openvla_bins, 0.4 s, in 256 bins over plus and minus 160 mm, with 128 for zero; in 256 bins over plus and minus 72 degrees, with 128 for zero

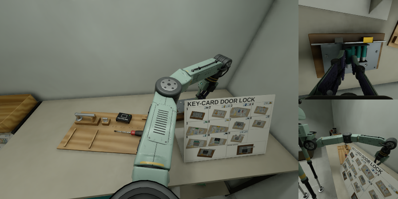R 302 5 727, -22 76 62, -96 -4 -29, 13. Base. Camera 1354, 0 -75 -66

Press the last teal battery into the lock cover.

128 130 130 127 129 129 15 128 128 128
